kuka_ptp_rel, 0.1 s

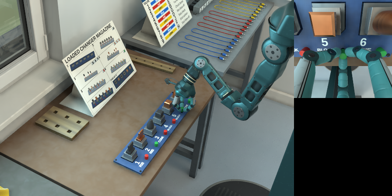R joints 12 7 114 40 -103 121, 427 -4 40, 2 0 -100, -47 -88 -1, 10, tips 0 -13 151, 12 7 151, -11 7 151. Torso joints 617. Base. Camera -120 1346 1264, 37 -68 -63, -86 -51 5

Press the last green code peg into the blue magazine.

PTP_REL {A1 -0.02, A2 -0.21, A3 -0.73, A4 -0.13, A5 0.70, A6 -0.57}
GRIP(0.0)
